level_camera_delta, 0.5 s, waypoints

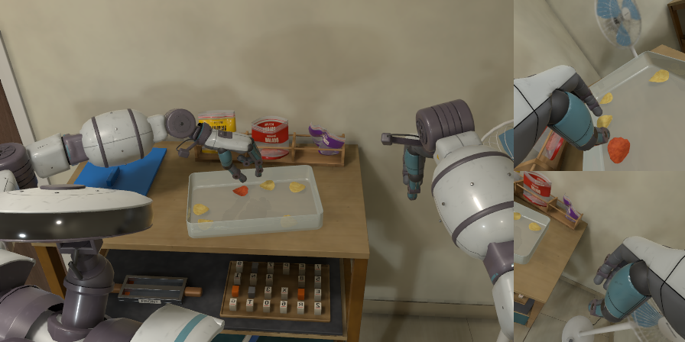R 319 720 946, 0 100 0, 18 0 98, 31, tips 22 32 153, 30 84 155, 6 83 154. L -55 884 1237, 34 94 2, -94 34 -5, 12, tips 21 -35 153, 23 -81 155, 8 -54 92. Camera 947, -2 58 82, 100 4 0

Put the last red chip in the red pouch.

R500500500500500500501t500500500i500500500m500500500 L475501493517456550499t500500500i500500500m500500500
